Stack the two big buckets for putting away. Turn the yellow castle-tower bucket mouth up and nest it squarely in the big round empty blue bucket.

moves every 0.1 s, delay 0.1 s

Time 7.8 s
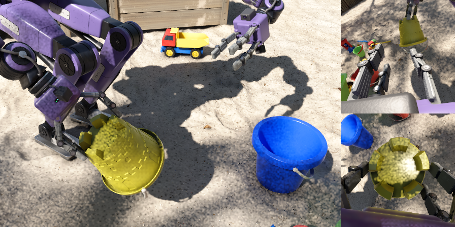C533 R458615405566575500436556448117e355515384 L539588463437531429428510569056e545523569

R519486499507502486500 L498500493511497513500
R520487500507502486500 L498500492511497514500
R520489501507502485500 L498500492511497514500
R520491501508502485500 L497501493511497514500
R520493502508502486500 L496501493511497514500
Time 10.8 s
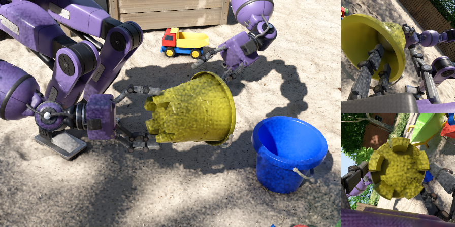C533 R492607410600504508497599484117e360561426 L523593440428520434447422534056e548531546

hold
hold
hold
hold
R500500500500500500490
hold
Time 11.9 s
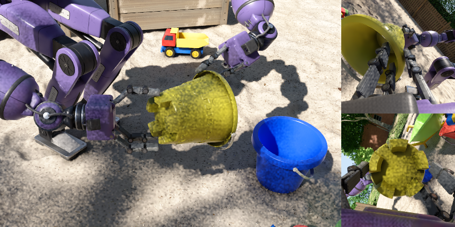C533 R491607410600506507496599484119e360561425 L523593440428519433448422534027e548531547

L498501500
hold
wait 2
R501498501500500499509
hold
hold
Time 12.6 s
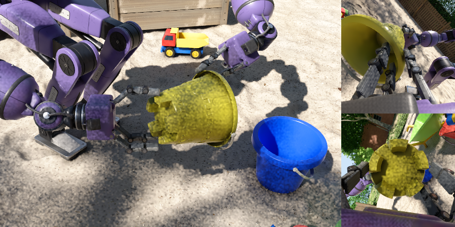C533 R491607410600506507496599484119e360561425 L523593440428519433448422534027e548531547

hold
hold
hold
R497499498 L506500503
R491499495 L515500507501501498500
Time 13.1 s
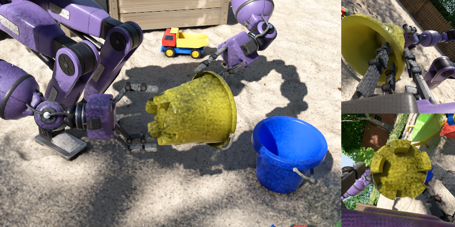C533 R492607410600505507496599484128e360561426 L523593440428520434448422534027e548531547

R486499492e491492496 L522497509501503494500
R482499490e490490495 L526493508501505488500
R482498490e490490497 L525491507501507484500
R484498491e491492498 L522490506501507484500
R486498492e492493499 L519492505502507484500
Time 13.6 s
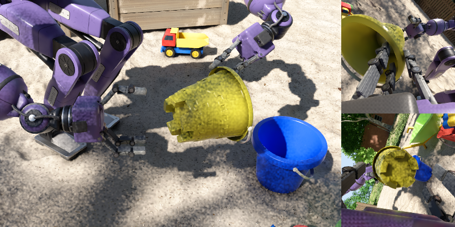C533 R484606406600505508496599484128e356557424 L534591445428533439438431536027e552523546

R486498492e493493499 L520492505502506484500
R486499492e493493499 L521491506501507484500
R486499492e494494499 L522493507501507484500
R486499493e494494499 L521494507501507484500
R486498493e494493499 L521494507501507484500
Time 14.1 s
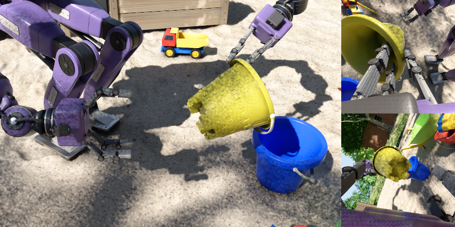C533 R476605401600505508496599484128e351553423 L546587448435557450424451543027e556510546

R488498493e495494499 L521495507502507484500
R490499494e496496499 L522496507502506483500
R493500496e497497499 L521497507501506483500
L520498508501507484500
L520499508502507484500
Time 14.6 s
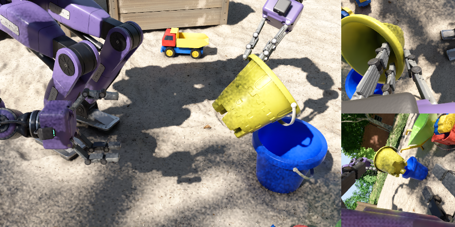C533 R470605398600505508496599484128e349550422 L556584452449576459418472551027e558500546

L519501508502507484500
L517501507502507484500
L516503508502507484500
L516504507501507484500
L515506508501507484500
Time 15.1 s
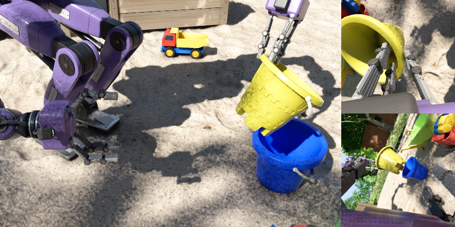C533 R470604398600505507497599484128e349550422 L568585456473591469422498562027e558493547

L513506507502507484500
L511508507502507484500
L510509507501506483500
L508511507501506484500e500495501
L507513506502507484500
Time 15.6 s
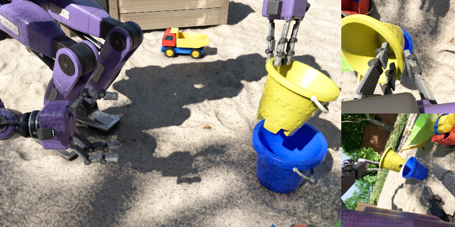C533 R470604398600505507497599484128e349550422 L574589460496596474432517571027e558490549

L506515505502507484500
L504517505501506486500
L503519504501505490500
L502515502501503494500
L501507501
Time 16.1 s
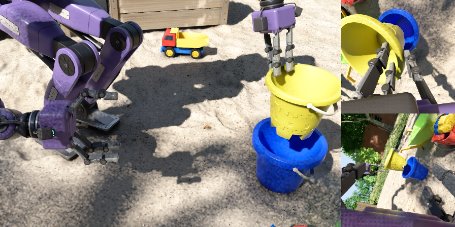C533 R470604398600505507496599484128e349550422 L578598463522594475449532580027e558492548

hold
L500499500499500500500
hold
hold
L500512501e501503493
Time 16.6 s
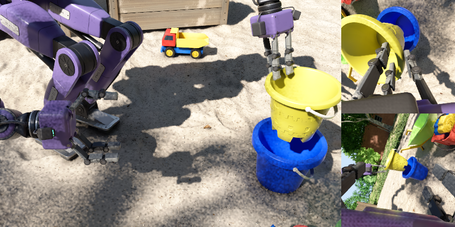C533 R470604398600505507496599484128e349550422 L578600463523594475450534580027e558493548

L501525502501500501500e501511489
L503535502502500503500e500521487
L504541502502499504500e500523482
L504542502502499503500
L503540502502500502500
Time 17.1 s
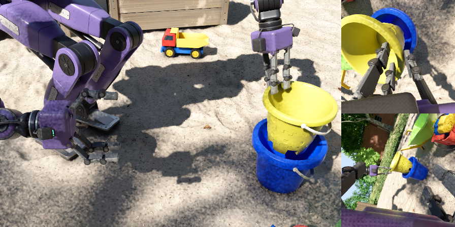C533 R470604398600505507496599484128e349550422 L579615464519596478448529581027e558501541

L501536503
L501532503501500500500
L501527503e496517490
L500522502e497513490
L500518502
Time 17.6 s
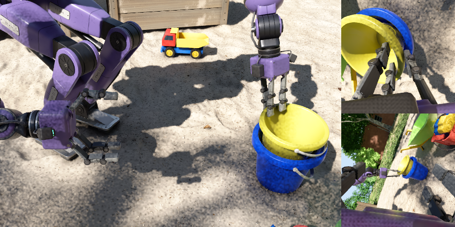C533 R470604398600505507496599484128e349550422 L580634466517597481448525581027e556513534

L501515502
L501512501
L500508500
L500504500
hold
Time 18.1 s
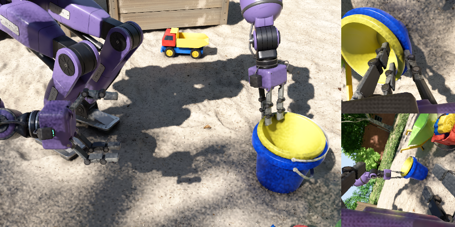C533 R470604398600505507496599484128e349550422 L580642466517597481448525581027e555519531

hold
L500499500500500500510
L500500500500500500509
L500500500
hold
hold
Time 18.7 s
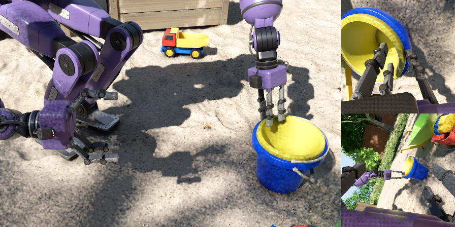C533 R470604398600505507497599484128e349550422 L580642466517597481448525581036e555519531

hold
L500498501
L498490502
L496479504500500500540
L494466507500500500540e507474518
L493457509500500500540e507467522
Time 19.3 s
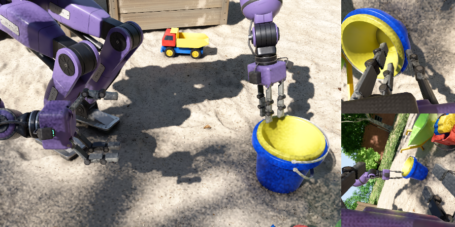C533 R470604398600505507497599484128e349550422 L579638467517597481448525581036e556516534

L492454509500500500540e505466523
L492455509500500501540
L493463507500500501533
L495474505
L498487503
